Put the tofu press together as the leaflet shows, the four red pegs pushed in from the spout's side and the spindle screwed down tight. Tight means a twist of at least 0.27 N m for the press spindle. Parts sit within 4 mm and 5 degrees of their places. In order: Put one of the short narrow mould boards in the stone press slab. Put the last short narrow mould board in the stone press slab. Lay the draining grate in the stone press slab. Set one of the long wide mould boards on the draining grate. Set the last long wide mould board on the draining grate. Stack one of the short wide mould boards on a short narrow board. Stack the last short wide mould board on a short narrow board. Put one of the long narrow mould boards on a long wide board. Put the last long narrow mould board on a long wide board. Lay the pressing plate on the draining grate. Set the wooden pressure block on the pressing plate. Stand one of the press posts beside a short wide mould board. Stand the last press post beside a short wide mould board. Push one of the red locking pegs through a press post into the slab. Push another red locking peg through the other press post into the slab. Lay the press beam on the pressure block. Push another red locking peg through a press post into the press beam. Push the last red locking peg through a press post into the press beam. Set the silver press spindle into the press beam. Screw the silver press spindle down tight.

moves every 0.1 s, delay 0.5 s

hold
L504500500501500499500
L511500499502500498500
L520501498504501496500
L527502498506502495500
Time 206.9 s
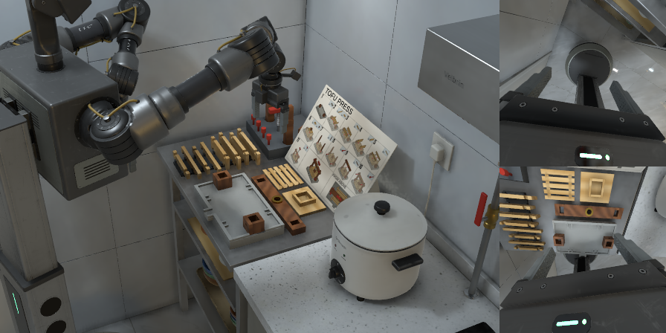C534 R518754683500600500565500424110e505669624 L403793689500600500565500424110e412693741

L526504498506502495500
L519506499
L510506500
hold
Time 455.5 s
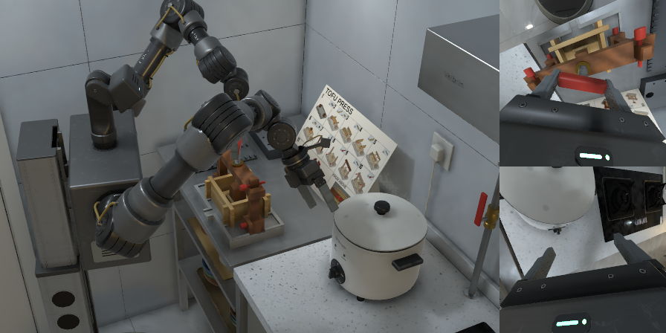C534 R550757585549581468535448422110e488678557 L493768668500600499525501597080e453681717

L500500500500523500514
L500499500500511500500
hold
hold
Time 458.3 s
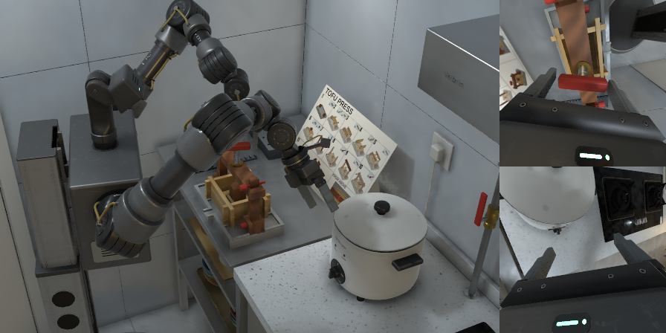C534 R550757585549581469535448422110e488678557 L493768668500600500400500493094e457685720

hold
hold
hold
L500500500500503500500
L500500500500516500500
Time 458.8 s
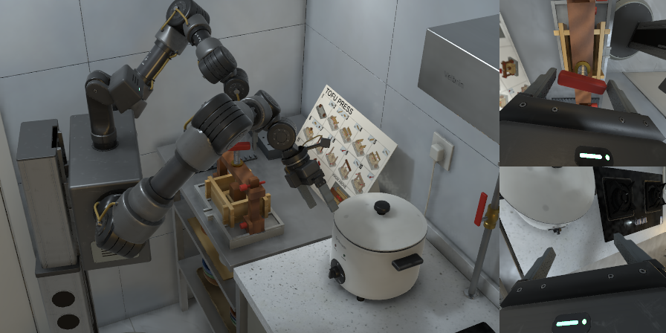C534 R550757585549581469535448422110e488679557 L493768668500600500401500483094e457685720

L500500500500532500500
L500500500500544500500e497495497
L500500500500552500500
L500500500500556500500
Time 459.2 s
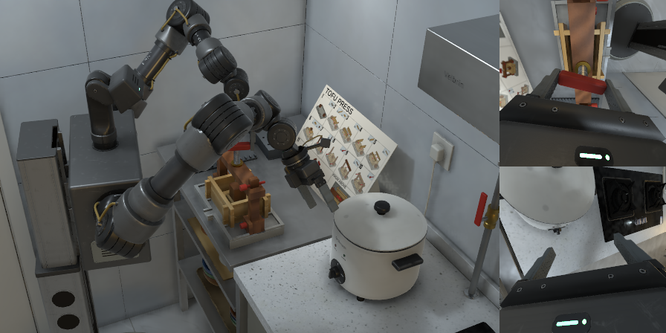C534 R550757585549581469535448422110e488679557 L493768668500600500401500483080e457685720

L500500500500557500500e496495496
L500500500500556500500
L500500500500556500500
L500500500500556500500e495495496
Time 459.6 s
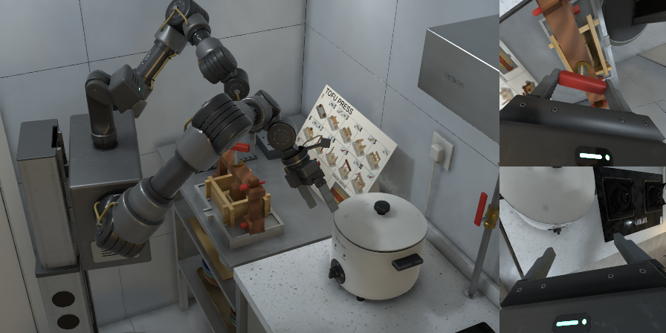C534 R550757585549581468535448422110e488678557 L493768668500600500405500531080e457684719

L500500500500556500500
L499500500500556500500
L499500500500557500500e496494496
L500500500500556500500
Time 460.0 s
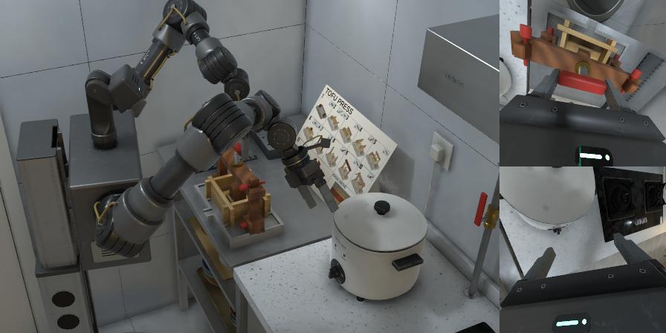C534 R550757585549581469535448422110e488678557 L493768668500600500457500590080e455683718

L500500500500556500500
L500500500500554500500e495495495
L500500500500550500500
L500500500500539500500
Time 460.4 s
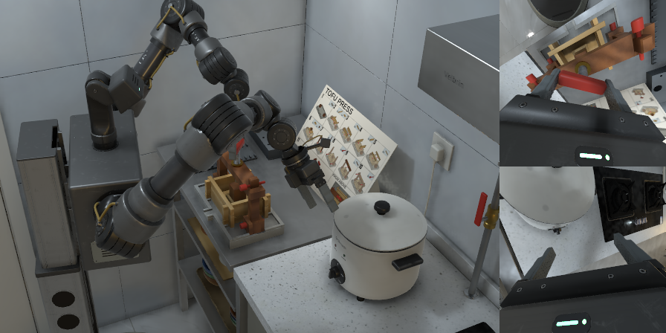C534 R550757585549581469535448422110e488679557 L493768668500600500536500593080e454681717

L500500500500528500514
L500500500500515500500
hold
hold
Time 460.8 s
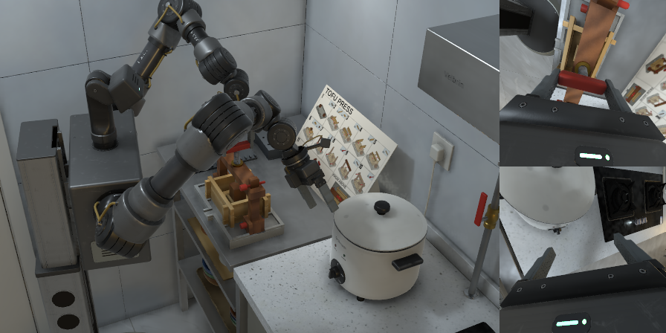C534 R550757585549581469535448422110e488678557 L493768668500600500591500541080e452679715

L500500500500496500500
L500500500500481500500
L500500500500463500500e502502502
L500500500500450500500
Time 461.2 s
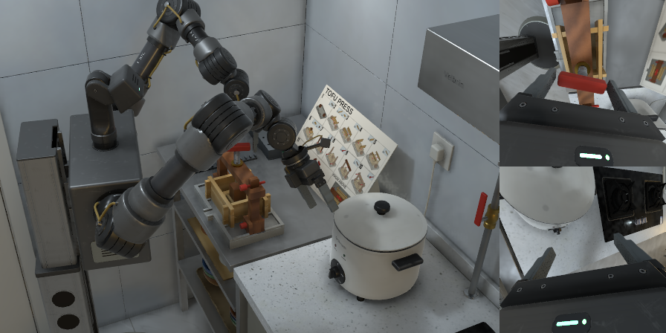C534 R550757585549581469535448422110e488678557 L494768668500600500600500507094e451678714

L499500500500445500500
L499500500500443500500e503504503
L500500500500443500500
L500499500500444500500
